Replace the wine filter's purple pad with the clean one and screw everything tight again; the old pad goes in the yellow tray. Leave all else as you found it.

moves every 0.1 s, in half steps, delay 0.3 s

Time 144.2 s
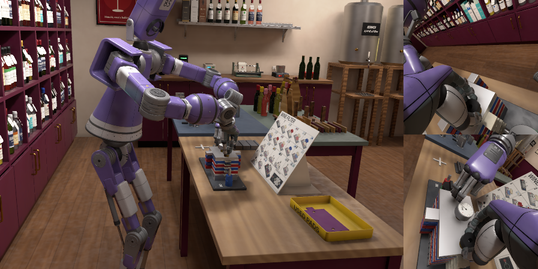C515 R530622644499600499555502584023t514529624i523567625m506566624r490541557e457564583 L525622677500600500555500584022t517472624i524436625m506434625r490459557e515560760

R503500501499614498500 L501500497500614500500t497487496
R503500501499620498500 L500500496500618500500e509480388
R503500501498606496500 L500498496503604501500t497485496
R502498499498566496500 L500498496503564501500t497482495i498508498m500507498
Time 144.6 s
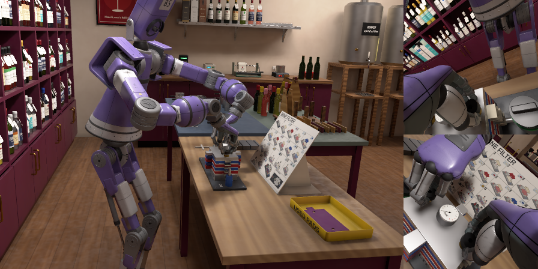C515 R530622644498600500596502528023t513529624i523567625m507566624r490542556e452579589 L525622677500600500596500527023t516472624i524436625m506434625r490457556e518559740

Rt508523493 L498498496t498478493i498510497m500509496
hold
L498498496500502500500t497480494
Rt508522493i499490497m499491497 Lt497481494i499509497m500508497
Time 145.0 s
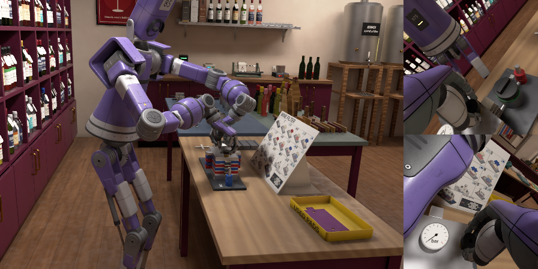C515 R530622645500600500595501469023t512528624i524566625m507566625r490543556e456586597 L526622677500600500595500469022t517472624i524435625m506434625r490456555e518556728

hold
Rt506515496i499494498m499494498 Lt497487496i499506498m500506498
R504498498t502504499i499498499m500498499 Lt499496499i499502499m500502499
R504496498500498500500t500499500i499501500m501501500 L496496497500498500500t500501500i500499500m500499500
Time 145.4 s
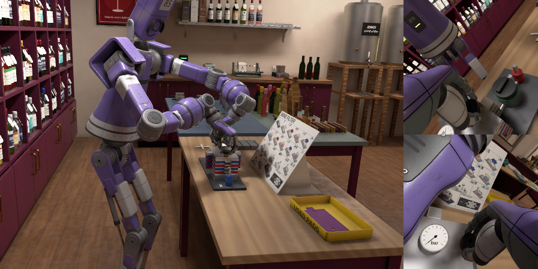C515 R530622644500600500595500469023t513528624i524566625m506566625r490543556e456586597 L526622677500600501595500469022t517472624i524436625m506434625r490456555e518556728

R502498499500484500500t500499500i499502500m501502500 L498498496500484500500t500501500i500499500m500499500
R502500499500464500500t500499500i500502500m500503500 L499500498498464501500t499501500i500498500m500498500
R500500500500430500500t500499500i500503500m500503500 L498500501498430501500t499502500i500498500m500498500e502506557
R500500500502404499500t500495499i500504500m500504500r500499502 L498500501500404500500t499505500i500495500m500495500r500501502
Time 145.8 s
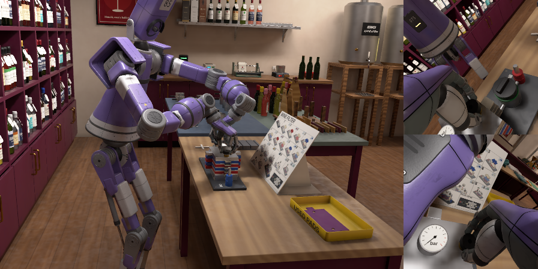C515 R530622644499600500596501471027t513525624i524567625m507567625r490543556e456586597 L526622677500600501596500471026t517474624i524434625m506433625r490456555e518556728

R500500500502394499500t501496500r500499505 L500500500500394500500t499505500i500495500m500496500r500502506
R499502498503396501500t502497500r500499505e505442462 L500502500499396503500t499503500m500498500r500503506e490506599
R501498497502398499500r500499506 L501500502498398501500r500502507
R501496497502404499500i500501501m499501501r500499505 L501500502498404501500r500501505
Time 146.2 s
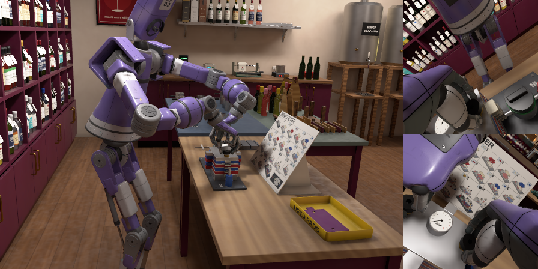C515 R530622644499600499597501524033t513523624i523571625m507571625r490542557e452580589 L525622676501600501597499525033t516477624i524430625m507429625r490457557e518557739

R500498500502406499500r500499504 L498500501498406501500e480488580
R501498502503410501500 L498500501500410500500
R503498501502412499500r500500501 L501500502500414500500r500500501
R501500502500414500500 L500500500498416501500e483496542
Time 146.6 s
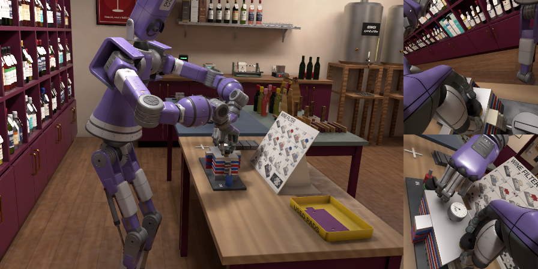C515 R530622644500600499549501587037t515521624i523573626m506573625r490540565e457570586 L525622677500600500548500588037t515479624i524427625m507428625r490460565e515557763

R502500499500416500500 L504500498497416499500m498498501e477528534
R502502499500416500500 L504502496500416500500e468566521
R500502500500404500500 L508502498502402499500m498495501e460596505
R499500503498402501500t500503500i500495499m501498500e569470575 L508502498502400499500t500496500i500503500m499499500e468588485
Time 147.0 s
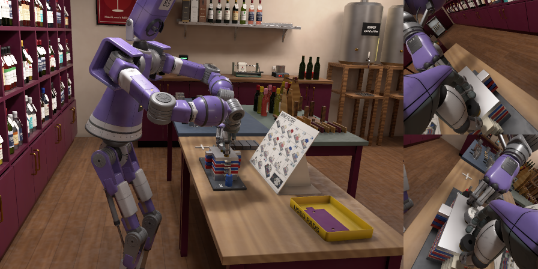C515 R530622644500600500489500599037t515521624i523573626m506572626r490540566e469568595 L524622677499600500491500600035t515479624i524427625m508431624r490460566e511557772

R499500503498436501500t500504500i500494499m501496500 L505498502499434498500t500495500i500504500m500501500
R502496499497480499500t500504500i500494500 L503496501499478498500t500495500i500504500m500501500
R501502497497514499500t500504500i500496500m500496500 L500502500502512499500t499495500i500504500m500499500
R499502498498536501500t500504500 L499504498502536499500i500504500m500499500
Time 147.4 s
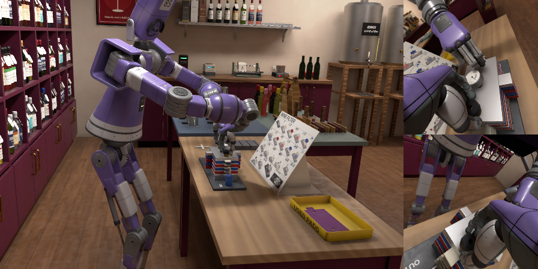C515 R531622645500600501435499576031t515523624i523569625m506569625r490540566e481564608 L525622676499600499435501576032t516476624i524430625m506428625r490460566e505572771

R499504498500566500500t500499500i500499500m500499500 L500504500502566499500t500493498i499502499m500504499r500500499e517454512
R499502498499586498500t502511498i499494499m500494498r500500499 L500504500502586499500t501482494i499506498m500510497r500500497e535420503
R499502498500590500500t505523493i499489497m499489496r500500497 L503500501500590500500t502473490i498511496m500514495e538414487
R502500499502588499500t505531489i498486495m499485493 L507498501500584500500t501473489i498512496m500512495r500500497
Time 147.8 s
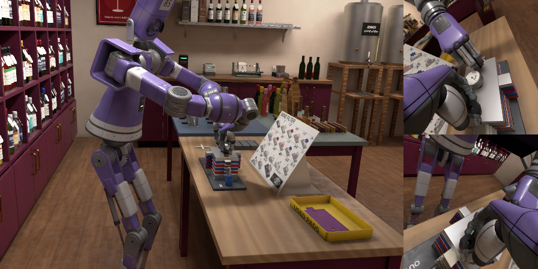C515 R531622645500600500449500586026t513525624i524566625m506566626r490540566e479565606 L525622676500600500449500586028t515474625i524434625m506427625r490460566e505571772

R504500498502586499500t506527490r500500497 L506498499500584500500t498473490i498514496m500512496r500500497
R504500498500588500500i498487496m499484494r500500497e444496452 L504498498500590500500t493475490i498516495
R504500498499594498500t506524492i498489497m499485494 L503498496501596502500t491476491r500500497
R504502498499600498500t507522493i498490497m499487495r500500497e444526479 L503498496501602502500t491476490
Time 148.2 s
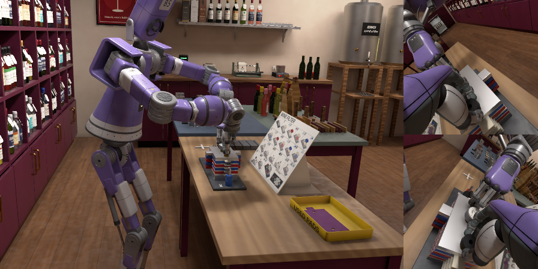C515 R530622644500600500518501598022t513528624i524563625m507566625r490540563e463569590 L525622677500600500516500599020t524469623i524433625m505433624r490460562e512557769

R504502498501604497500t507519495i498492498m499488496e446566505 L502498495500606500500t490477491i498513496r500499497
R504502496499606498500t509513497i498496499m499491497r500501497e462572522 L502498495500608500500
R504502494499614498500t510510498i498498499m499492497 L502498495500614500500t488479492i498511497m501510496r500499498
R504502494499618498500t510507499m500493498r500501498 L501498493500616500500t487480492i499509497r500499498e512482386
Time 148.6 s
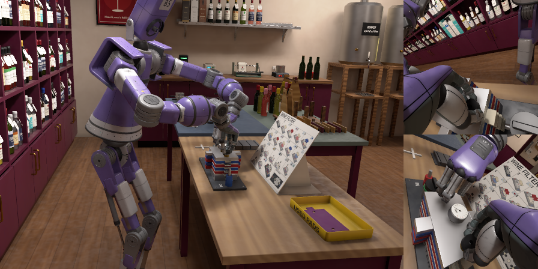C515 R530622645499600500576501565022t510528624i524563625m507567626r490540559e453574585 L525622677500600500576500565020t523469623i524435624m505433625r490459559e516559754

R502502495500618500500t509505499i498497499m500494498r500501499 L500498491500618500500t485483493i499507498m501509496
R499500503500590500500t511510498i499493498m500494498 L498496492501592502500t485484494m501508497r500499499
R497498508499546498500t512514497i499490498m500495499 L499496494501550502500m501507498
R501498506499514498500t511518495i498489497m500494498
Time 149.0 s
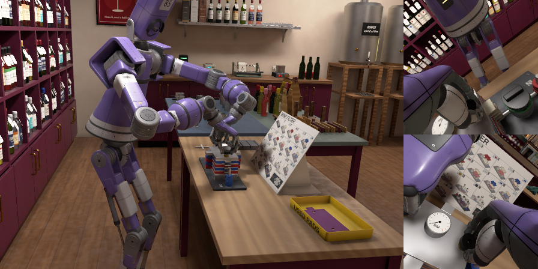C515 R531622643499600500599501488022t510527624i524566625m506563624r490542557e452586594 L526622677500600500599500490019t523468623i523435624m505434624r490458556e519557733

R501500506t508520494i498489497m500493497r500501500
Rt508517495i498490497m500494497
Rt504509498i499495499m500497499 Lt493492498i500505499m500504499
Rt500499500i501500500m500500501r500499500 Lt500500499i500501500m500501500
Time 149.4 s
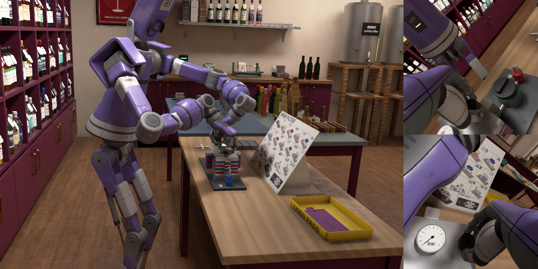C515 R530622643500600500595499468021t513527624i524565626m506562624r490543556e454589599 L526622677500600501595501470020t523469624i523435625m506434625r490457556e518556728

Ri500501500m500501500 Lt500501500i500499500m500499500
Rt501499500i500502500m500502500 Lt499502500i500498500m500498500
Rt501498500i500502500m500503500 Lt498502500i500498500m500497500
R500500504t501498500i500503500m500503500 Lt498502500i500498500m500497500
Rt502491500i500508500m500511500r500499503 Lt495511500i500492500m500492500r500501504
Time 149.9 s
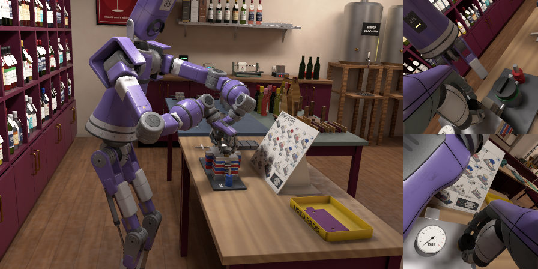C515 R531622644501600500595499468025t512525624i524567626m506563625r490542556e454589599 L526622677500600500595501469024t525471624i523433625m506432625r490457556e518556728

Ri500509500m500515500r500499505 Lt492514500i500492500r500502506
Rt501494500m500510500r500499505 Lt493511500m501495500r500503507
Rr500499506 Lt496504500r500501506
Rt501500500m500499500 Li500499500r500500504
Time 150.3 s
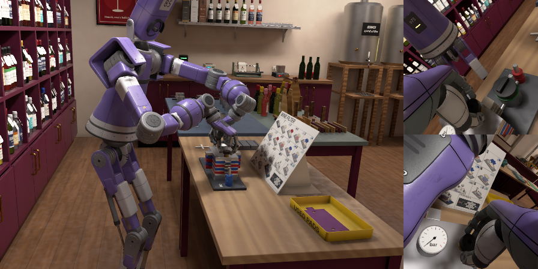C515 R531622644500600500595500468041t514518624i524574626m506574625r490541559e454589599 L526622677499600500595501468040t520480624i523426625m506425625r490459559e518556728

Rr500500503 Lm500499500
R500494500t501495500i500505499m500504500r500500502 L498494501t499504500i500494500m500494500r500500501
R500486500t500492500i500509499m500508500 L498486501t499508500i500491500m500491500r500500501e504486503
R499470498t500495500i500505500m500505500 L498468501t499505500i500495500m500495500
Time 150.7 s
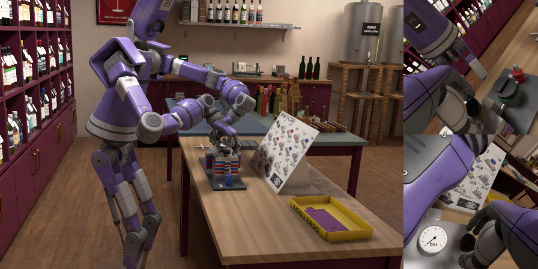C515 R531622644500600500595500468046t515516624i524577626m506577625r490540565e455589599 L526622677499600500595501468046t516484624i523423625m506423625r490460565e518556728

R497454495t500493500i500507500m500507500 L497450504t500508500i500493500m500493500
R493440490t500489500i500510500m500510500 L488434508t500511500i500489500m500489500
R486434489t500485500i500515500m500515500 L477428516t500515500i500485500m500484500
R474432488t500483499i499514500m500517500e509474482 L464430522t500517499i500483499m500483500e506462544
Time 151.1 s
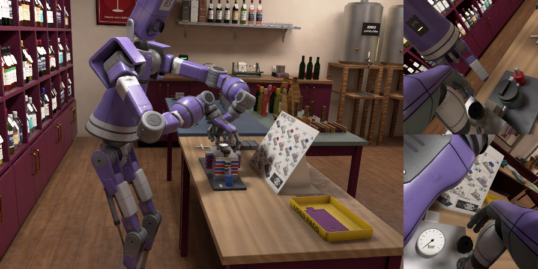C515 R530616644500600500595500468060t515509624i524585625m506584625r490540566e456587598 L525615677500600500595500468061t515491624i524416625m506415625r490460566e519552729

R458438492t500487499i499509500m500513500e500476478 L450438530m500488500
R446448491i500506499 L441450534
R438460493 L436462537
R441468494e485486479 L437472536
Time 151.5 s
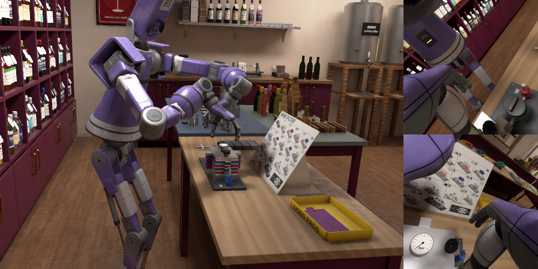C515 R525602642501600500595499468096t515490623i524602625m506604625r490540566e457582595 L518601681500600500595500468096t515510623i524395625m507396625r490460566e521545738

R451478496e487476473 L448484531
R467488497e494476479 L467492519
Re497488490
L498500501
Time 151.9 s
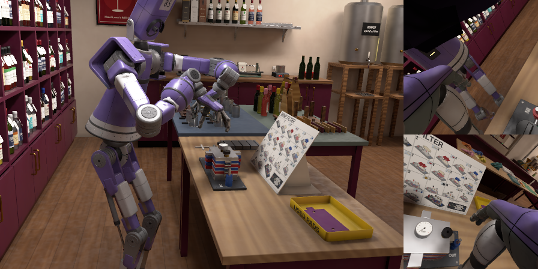C515 R513595640501600500595499468096t515488623i524605625m506606625r490540566e454579590 L505595689500600500595500468096t515512623i524394624m507394625r490460566e520543748

hold
hold
hold
hold
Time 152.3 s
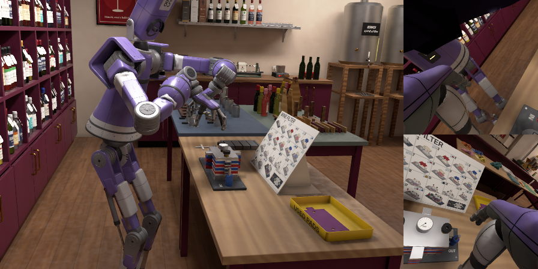C515 R511594640500600500595500468096t515488623i524605625m506606625r490540566e453578588 L503594690500600500595500468096t515512623i524394624m507394625r490460566e520543750

hold
hold
hold
hold
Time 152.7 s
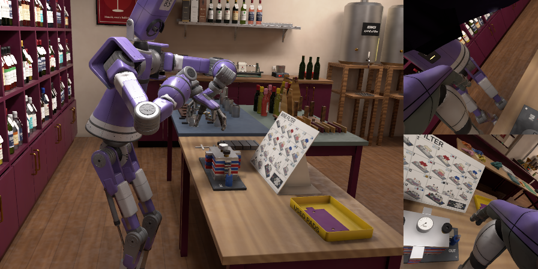C515 R511594640500600500595500468096t515488623i524605625m506606625r490540566e453578588 L503594690499600500595501468096t515512623i524394624m507394625r490460566e520543750

hold
hold
hold
hold
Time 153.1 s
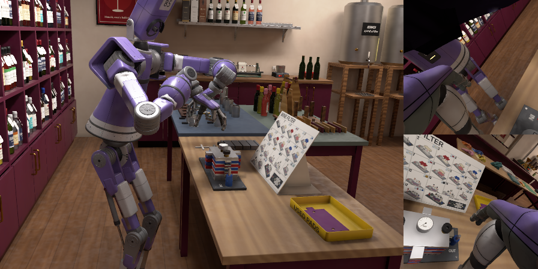C515 R511594640500600500595500468096t515488623i524605625m506606625r490540566e453578588 L503594690499600500595501468096t515512623i524394624m507394625r490460566e520543750

done
